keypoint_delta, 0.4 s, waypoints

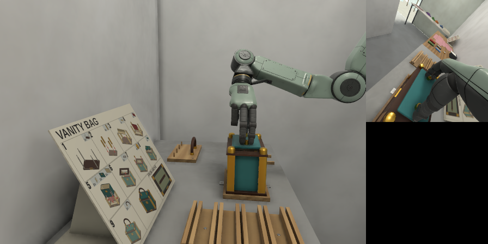R 199 204 873, -3 100 0, -17 -1 -99, 102, tips 19 -6 149, 32 114 150, 6 117 150, -14 51 67. Base. Camera 373, 0 18 98, 100 1 0

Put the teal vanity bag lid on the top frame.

R500507500497500485502500515t500513502i498494501m502493500r500500500 B500500500
